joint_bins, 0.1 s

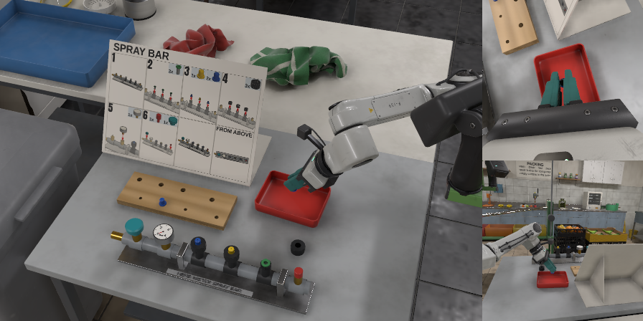R joints 80 62 -99 129 -150 80 58, 764 -75 75, 61 -11 -79, -17 -99 0, 11. Torso joints 438. Base. Camera 538 836 1102, 25 -65 -71, -94 -33 -3

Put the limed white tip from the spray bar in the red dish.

129 125 123 125 123 124 128 0 128 128 128 128
